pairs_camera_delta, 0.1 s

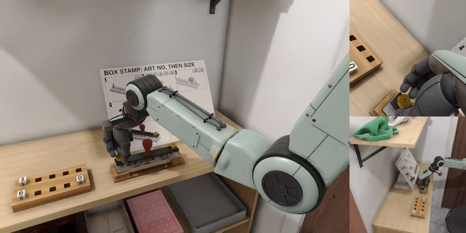R -164 114 741, -1 90 44, -64 -34 69, 30, tips 19 31 149, 31 80 150, 8 80 150, -13 48 79. Camera 508, 3 -89 -45

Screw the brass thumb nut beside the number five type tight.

position x=-2 y=+1 z=+1 rotation rx=+0.1 ry=-13.6 rz=-6.4 thumb thumb_x=+0 thumb_y=+0 thumb_z=+0 index index_x=+0 index_y=+0 index_z=+0 middle middle_x=+0 middle_y=+0 middle_z=+0 ring ring_x=+0 ring_y=+0 ring_z=+0
